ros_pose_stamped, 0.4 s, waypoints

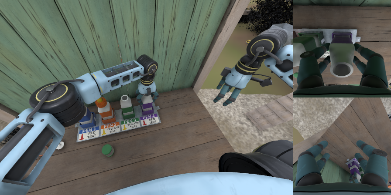R 346 -411 240, 0 1 -100, -73 68 0, 67, tips 19 -42 131, 19 42 131, -19 42 131, -19 -42 131. L 487 -109 121, 0 0 -100, 1 -100 0, 49, tips 18 32 130, 19 -33 131, -19 -34 131, -19 32 131. Base. Camera 128 -21 612, 59 -14 -79, -24 -97 0
right_pose: {position: {x: 0.3456, y: -0.4109, z: 0.2397}, orientation: {x: -0.397, y: 0.918, z: 0.002, w: 0.002}}
right_gripper: {position: 0.0674}
right_thumb: {thumb_x: 0.0186, thumb_y: -0.0418, thumb_z: 0.1310}
right_index: {index_x: 0.0186, index_y: 0.0418, index_z: 0.1311}
right_middle: {middle_x: -0.0186, middle_y: 0.0418, middle_z: 0.1311}
right_ring: {ring_x: -0.0186, ring_y: -0.0419, ring_z: 0.1310}
left_pose: {position: {x: 0.4873, y: -0.1089, z: 0.1214}, orientation: {x: -1.000, y: -0.003, z: 0.000, w: 0.001}}
left_gripper: {position: 0.0493}
left_thumb: {thumb_x: 0.0183, thumb_y: 0.0321, thumb_z: 0.1301}
left_index: {index_x: 0.0186, index_y: -0.0334, index_z: 0.1310}
left_middle: {middle_x: -0.0186, middle_y: -0.0336, middle_z: 0.1308}
left_ring: {ring_x: -0.0186, ring_y: 0.0320, ring_z: 0.1307}
base: {forward: 0.0000, left: 0.0000, turn_left: 0.000}

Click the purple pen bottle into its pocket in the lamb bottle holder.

right_pose: {position: {x: 0.3445, y: -0.4108, z: 0.2398}, orientation: {x: -0.397, y: 0.918, z: 0.003, w: 0.002}}
right_gripper: {position: 0.0681}
right_thumb: {thumb_x: 0.0186, thumb_y: -0.0425, thumb_z: 0.1311}
right_index: {index_x: 0.0186, index_y: 0.0422, index_z: 0.1311}
right_middle: {middle_x: -0.0186, middle_y: 0.0422, middle_z: 0.1311}
right_ring: {ring_x: -0.0186, ring_y: -0.0422, ring_z: 0.1310}
left_pose: {position: {x: 0.4856, y: -0.1088, z: 0.1234}, orientation: {x: -1.000, y: -0.003, z: -0.001, w: -0.001}}
left_gripper: {position: 0.0548}
left_thumb: {thumb_x: 0.0183, thumb_y: 0.0357, thumb_z: 0.1303}
left_index: {index_x: 0.0186, index_y: -0.0370, index_z: 0.1311}
left_middle: {middle_x: -0.0186, middle_y: -0.0372, middle_z: 0.1309}
left_ring: {ring_x: -0.0186, ring_y: 0.0356, ring_z: 0.1309}
base: {forward: -0.0002, left: 0.0000, turn_left: 0.000}
